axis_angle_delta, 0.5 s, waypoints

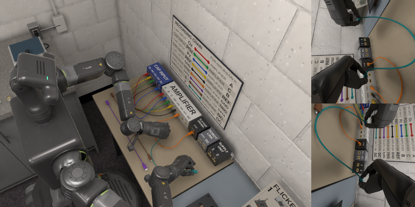R 439 -280 118, 57 -42 -70, 64 76 6, 0, tips 13 35 124, 16 56 126, 6 45 63, -10 43 56, -22 42 51. L 445 -44 116, 61 37 -70, -57 82 -6, 0, tips 13 -35 125, 16 -57 126, 7 -44 64, -10 -42 57, -22 -42 52. Base. Camera 80 -592 1209, 30 52 -80, 87 -49 0

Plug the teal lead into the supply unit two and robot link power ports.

right position: 7.6 0.9 -1.3; rotation: 0.01 -0.01 1.00 21.8; gripper: 0.0; thumb: 0.4 1.8 -0.6; index: 0.3 -1.8 -0.7; middle: 0.0 -0.1 0.0; ring: 0.0 0.0 0.0; little: 0.0 -0.1 0.0
left position: 6.3 -9.6 -1.2; rotation: -0.01 0.01 -1.00 18.7; gripper: 0.0; thumb: 0.3 -1.9 -0.6; index: 0.3 1.9 -0.7; middle: 0.0 0.0 -0.1; ring: 0.0 0.0 0.0; little: 0.0 0.0 -0.1
base: 0.0 0.0 0.0
